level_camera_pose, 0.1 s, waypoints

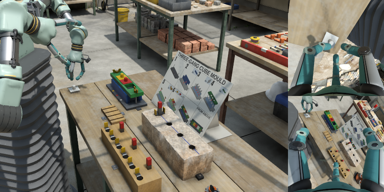R -279 364 1042, 38 58 72, 89 -2 -46, 142, tips 0 -82 147, 71 41 147, -71 41 147. L -385 745 1545, -18 95 -27, -3 -28 -96, 31, tips 0 23 146, 20 -12 146, -21 -12 146. Base. Camera 831, 0 49 87, 100 0 0
R430591510538558572589498454142t500500500i500500500m500500500 L404686636482595473497472404031t500500500i500500500m500500500 B500500500

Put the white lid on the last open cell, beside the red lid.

R430591511538558572589498454142 L404689636482595473497472404031i499500500 B500500499
